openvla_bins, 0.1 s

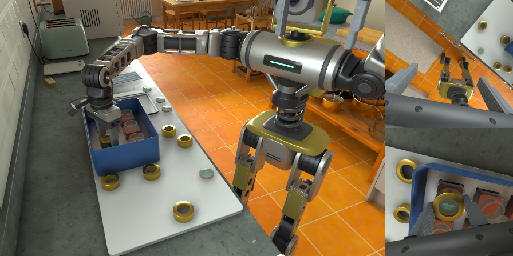R -257 36 888, 1 84 54, -75 -35 56, 51. L 207 -160 491, 1 84 55, -74 -36 56, 110. Base. Camera 615, -1 -84 -54

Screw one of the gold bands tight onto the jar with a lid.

128 130 129 128 128 128 95 128 128 128 128 128 128 255 128 128 128
